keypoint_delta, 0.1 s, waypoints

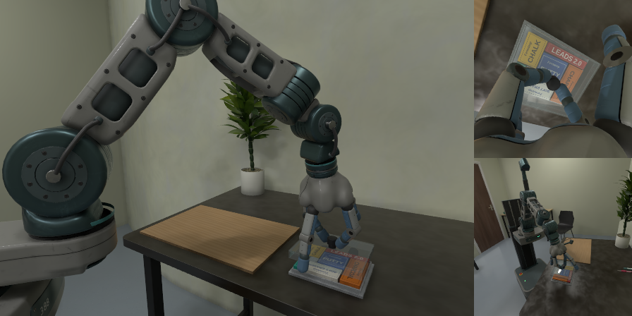R 199 277 564, 21 96 17, 62 0 -79, 16, tips 0 -17 157, 98 0 155, 0 18 157, -101 0 155. Camera 355, 0 17 99, 100 2 0

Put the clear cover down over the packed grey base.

R501507498509500490492500512t500511494i500500500m500482490r501500501
